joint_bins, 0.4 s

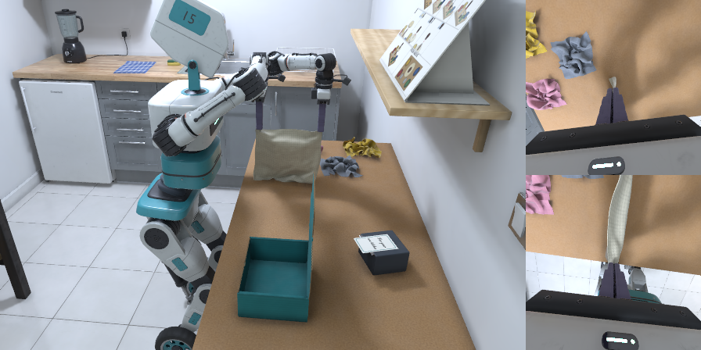R joints 124 -8 -88 87 124 -89 94, 287 123 1054, 0 0 -100, 3 -100 0, 2. L joints 113 22 -95 70 109 -101 50, 531 133 1054, 0 0 -100, 3 -100 0, 2. Torso joints 311. Base. Camera 515 -1454 1673, -12 88 -47, 99 14 0

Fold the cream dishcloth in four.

118 146 119 161 117 143 136 2 116 118 127 131 122 140 139 2 128 128 128 128
